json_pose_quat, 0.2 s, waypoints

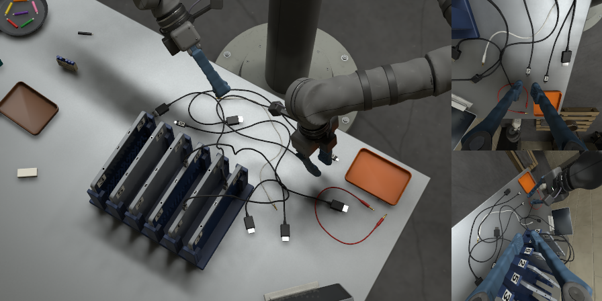R 520 -10 1032, 33 69 -65, 53 43 73, 17. L 561 237 914, 8 19 -98, -93 37 0, 20. Camera 1143 287 2444, -33 -15 -93, -37 93 -2
{"right": {"position": [0.520, -0.010, 1.032], "rotation": [0.031, 0.331, 0.845, 0.419], "gripper": 0.017}, "left": {"position": [0.561, 0.237, 0.914], "rotation": [0.088, -0.559, 0.823, 0.057], "gripper": 0.020}}

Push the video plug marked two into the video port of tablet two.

{"right": {"position": [0.495, 0.023, 1.014], "rotation": [0.088, 0.217, 0.891, 0.388]}, "left": {"rotation": [0.087, -0.559, 0.822, 0.055]}}
